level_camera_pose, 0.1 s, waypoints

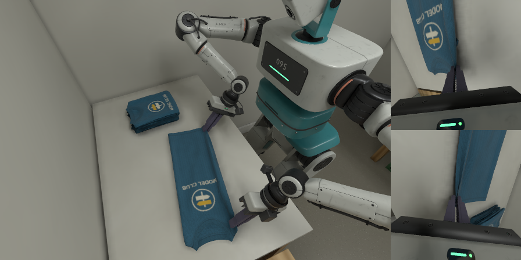R 10 720 643, -52 84 -11, -83 -54 -16, 5. L 88 719 225, -52 85 -10, 83 53 17, 4. Base. Camera 747, -4 75 66, 100 6 0
R502680411448584489417446484005 L522680306448585490583553517004 B500500500

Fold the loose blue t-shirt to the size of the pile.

R502680411448585489417447484015 L522680306448585490583553517014
